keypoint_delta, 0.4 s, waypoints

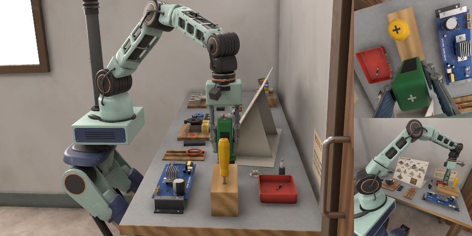R 116 405 1114, 0 100 0, -99 0 13, 41. Base. Camera 556, -1 28 96, 100 5 0

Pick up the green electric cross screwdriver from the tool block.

R500493500490500501510500499 B500500500
